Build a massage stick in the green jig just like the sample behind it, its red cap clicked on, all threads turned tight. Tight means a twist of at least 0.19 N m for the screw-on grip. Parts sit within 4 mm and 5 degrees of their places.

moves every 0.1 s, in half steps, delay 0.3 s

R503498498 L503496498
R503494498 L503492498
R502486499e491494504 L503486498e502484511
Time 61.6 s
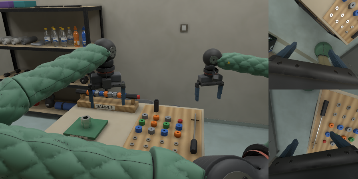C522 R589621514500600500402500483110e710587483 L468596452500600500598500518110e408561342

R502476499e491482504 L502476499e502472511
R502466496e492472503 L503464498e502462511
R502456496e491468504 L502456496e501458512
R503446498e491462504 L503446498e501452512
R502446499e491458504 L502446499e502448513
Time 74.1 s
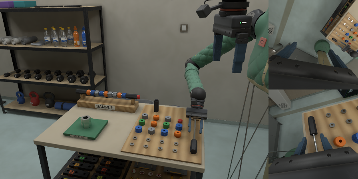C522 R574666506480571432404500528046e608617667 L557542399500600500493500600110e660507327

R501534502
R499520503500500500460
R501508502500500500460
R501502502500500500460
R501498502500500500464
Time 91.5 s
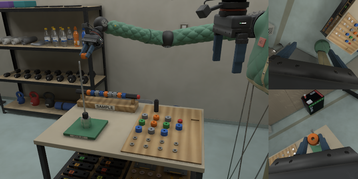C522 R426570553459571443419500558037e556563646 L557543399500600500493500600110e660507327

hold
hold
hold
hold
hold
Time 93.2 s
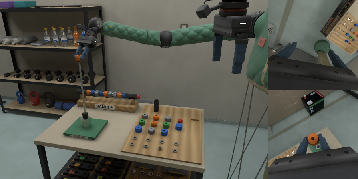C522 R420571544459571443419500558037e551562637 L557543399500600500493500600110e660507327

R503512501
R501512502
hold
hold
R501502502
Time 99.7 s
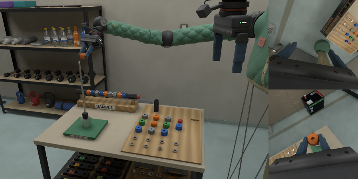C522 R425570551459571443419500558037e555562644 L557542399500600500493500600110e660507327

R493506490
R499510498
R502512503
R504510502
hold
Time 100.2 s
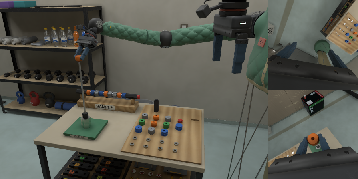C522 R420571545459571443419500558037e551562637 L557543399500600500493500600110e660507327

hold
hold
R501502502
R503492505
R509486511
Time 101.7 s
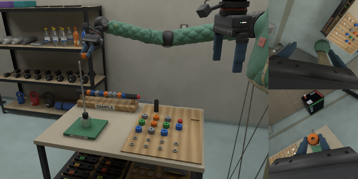C522 R426570553459571443419500558037e556563646 L557542399500600500493500600110e660507327

hold
hold
hold
hold
R498498494
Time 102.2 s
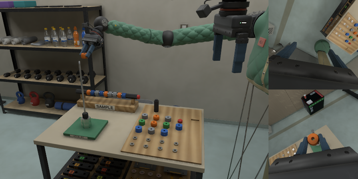C522 R426570553459571443419500558037e556562646 L558542399500600500493500600110e660507327

R491496487
R483498475
R479498468
R480500467
R486500476
R494506487
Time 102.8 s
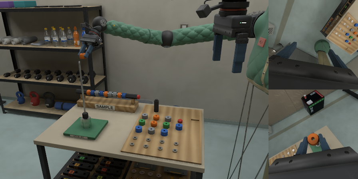C522 R424570550459571443419500558037e554562642 L557542399500600500493500600110e660507327

R499510498
R502510503
R504508502
R504504502
hold
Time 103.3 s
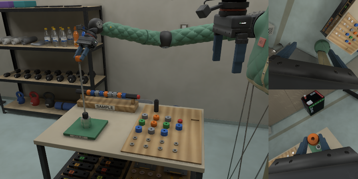C522 R420572544459571443419500558037e551562637 L557543399500600500493500600110e660507327

hold
hold
hold
hold
R502510503
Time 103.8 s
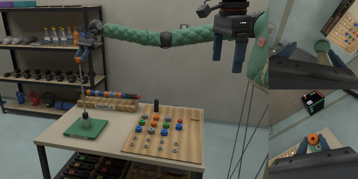C522 R420573544459571443419500558037e551563636 L557542399500600500493500600110e660507327

R502526503
R503554501
R504580502
R501600502
R501602504 L502496503
R502604503
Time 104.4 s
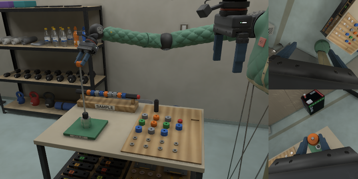C522 R420582544459571443419500558037e552565637 L558542399500600500493500600110e660507327

R504602502
R505608504
R502606503
R502608503
R504608502
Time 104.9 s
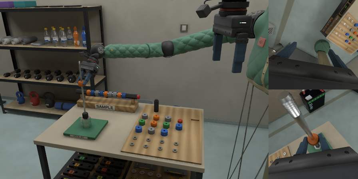C522 R420610544459571442418500558037e555578635 L557542399500600500493500600110e660507327

R502602503
R502590503
R504572502
R504556502
R504538502
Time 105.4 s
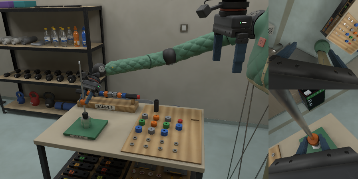C522 R420638544459571442418500558037e558590630 L557542399500600500493500600110e660507327

R502520503500500500517
hold
hold
R503496501
hold
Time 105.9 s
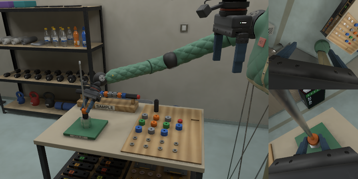C522 R420650544459571442419500558038e559596626 L558542399500600500493500600110e660507327

hold
hold
hold
hold
R500496500
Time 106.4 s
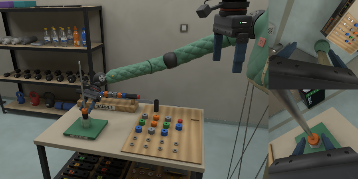C522 R420650544459571443419500558054e559596626 L557542399500600500493500600110e660507327

hold
R503496501
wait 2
R511494512
R520494525
R532492541
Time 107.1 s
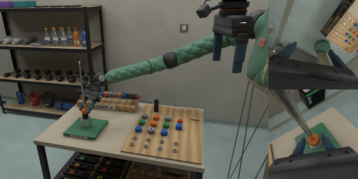C522 R420650544459571443419500558054e559596626 L557542399500600500493500600110e660507327

R546492544500500500490
R554498524
R559504494
R568514461
R575518440
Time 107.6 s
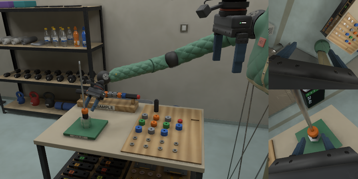C522 R426649551459571443419499558054e564596635 L557542399500600500493500600110e660507327

R579520428
R585522426
R583522427
R582522428
R582522428
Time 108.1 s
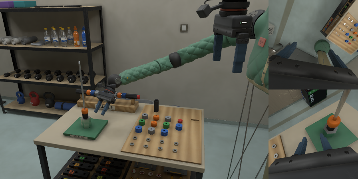C522 R444654540459571443419499558044e571600643 L558542399500600500493500600110e660507327

R583520427
R585522426499500498500
R582520425
R580522429
R574520434
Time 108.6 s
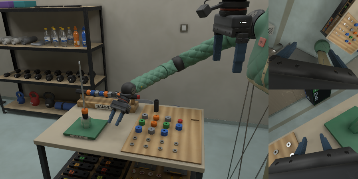C522 R465660520459571443419499558044e576608643 L558542399500600500493500600110e660507327

R559514451
R547510459
R533506473
R522504485
hold
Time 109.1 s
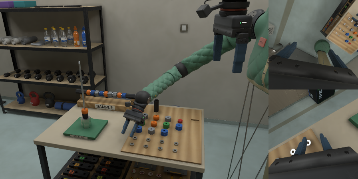C522 R484666502459571443419500558044e580618637 L558542399500600500493500600110e660507327

R504498499
hold
hold
R501508502
R501522502
R503534501
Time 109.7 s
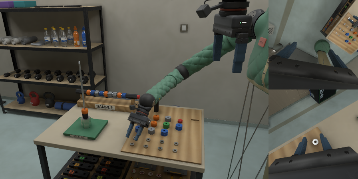C522 R489667498459571443419500558044e582620635 L557542399500600500493500600110e660507327

R501536502e498508487
R501530502
R502520503
hold
hold
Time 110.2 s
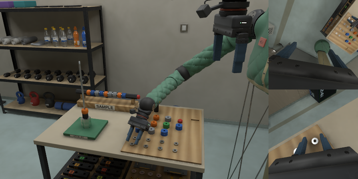C522 R489674498459571443419500558044e583622633 L558542399500600500493500600110e660507327

R502498503
R502496503500500500468
hold
hold
R503496501
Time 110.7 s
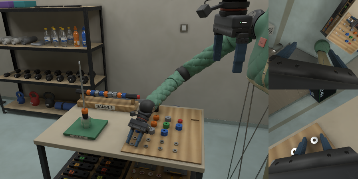C522 R489677498459571443419500558044e583623633 L558542399500600500493500600110e660507327

R503494501
R503484501
R499468503
R497444507
R492422513
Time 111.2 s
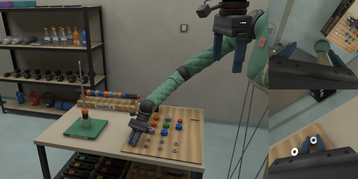C522 R489676498459571443419500558021e583623633 L557542399500600500493500600110e660507327

R476412526
R463410542e468448521
R453412551
R450416555
R452420554
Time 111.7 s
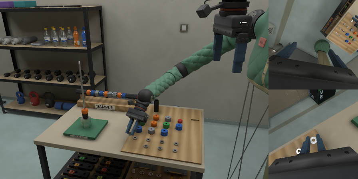C522 R485659502459571443419500558021e580617637 L558542399500600500493500600110e660507327

R450416555
R450420555
R450420555
R448416555
R452420554
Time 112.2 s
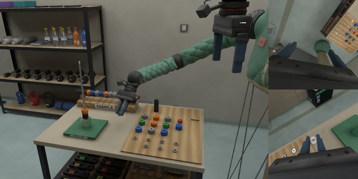C522 R472638516459571443419500558021e575604645 L557542399500600500493500600110e660507327

R452420554
R450418555
R449418556
R450418555
R450418555
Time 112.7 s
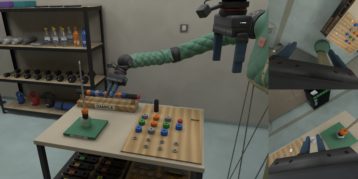C522 R458617530459571443419500558021e571592650 L557542399500600500493500600110e660507327

R452420554
R450418555
R450418555
R452420554
R451420550
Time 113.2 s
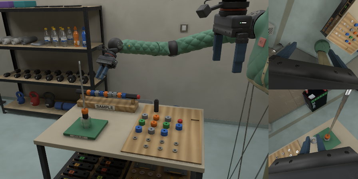C522 R444597544459571442419500558021e566581652 L557542399500600500493500600110e660507327

R455430533
R455436516
R461450492
R468462478
R480478477
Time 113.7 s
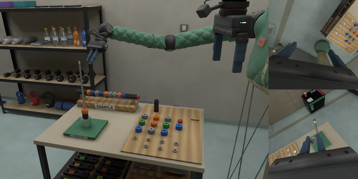C522 R431577555459571442418501558021e561570650 L558542399500600500493500600110e660507327

R490484485
R498492497
R501496502
hold
hold
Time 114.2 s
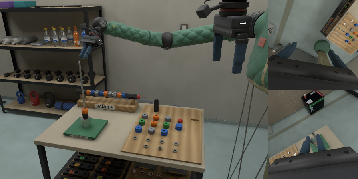C522 R425571550459571443419500558021e555565642 L557543399500600500493500600110e660507327

hold
hold
hold
hold
hold
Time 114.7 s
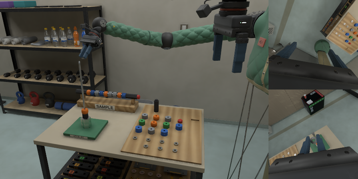C522 R424571550459571443419500558021e554565642 L557542399500600500493500600110e660507327

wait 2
R496498493
R489498483
R482498473
R481500472
R487504480
R494510492
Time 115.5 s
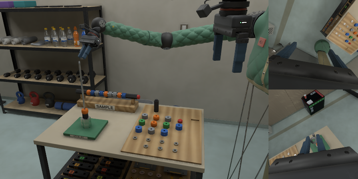C522 R423571548459571442419500558021e553565639 L558542399500600500493500600110e660507327

R501510502
R503510505
hold
R504500502
hold
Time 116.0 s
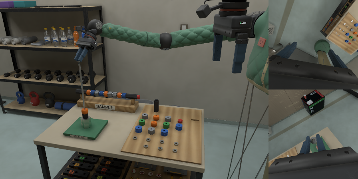C522 R420573543459571443419500558021e551565634 L557542399500600500493500600110e660507327

R503498501
hold
hold
hold
R503498505
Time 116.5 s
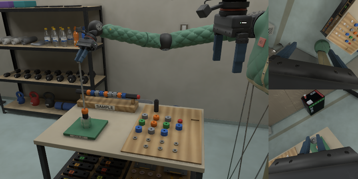C522 R420574543459571443419500558021e551565634 L557542399500600500493500600110e660507327

hold
hold
hold
R502506503
R502522503
R502548503
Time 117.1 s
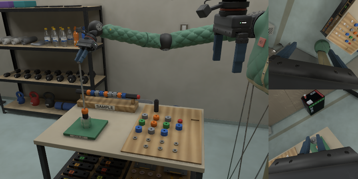C522 R420575544459571443419500558021e551565635 L557542399500600500493500600110e660507327

R502568503
R502586503
R502594503
R504600502
R503596501
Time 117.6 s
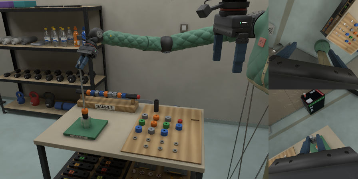C522 R420586544459571442419500558021e552570635 L558542399500600500493500600110e660507327

R503596501
R504598502
R502598503
R502596503
R502588503
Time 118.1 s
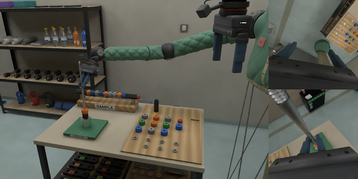C522 R420613544459571442419500558021e556582633 L557542399500600500493500600110e660507327

R504578502
R503564501
R502550503
R504530502
R504518502500500500518
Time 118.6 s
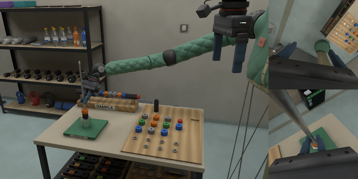C522 R420638544459571442419500558021e558592628 L557542399500600500493500600110e660507327

hold
R501498502
hold
hold
hold
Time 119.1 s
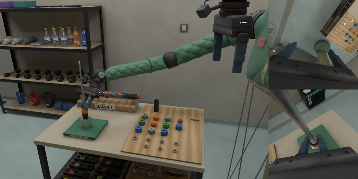C522 R420645544459571442419500558039e559595626 L558542399500600500493500600110e660507327

hold
hold
hold
R503496501
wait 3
R511494512
R518492524
R532492541
R548492550500500500519
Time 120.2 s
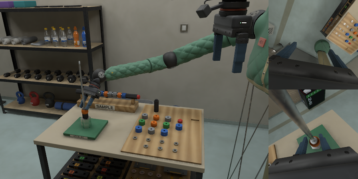C522 R420644543459571442419500558039e559595626 L557542399500600500493500600110e660507327

R563498540
R573504519498498501500
R585512494500496500500
R596518479500494500500
R600520469500494500500
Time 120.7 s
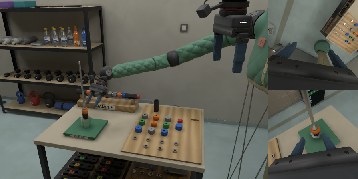C522 R431644552459571443419500558058e566596639 L558542399500600500493500600110e660507327

R601520471499494498500
R604520471499494498500
R604520471499494498500
R604520471498494501500
R602520470498494501500
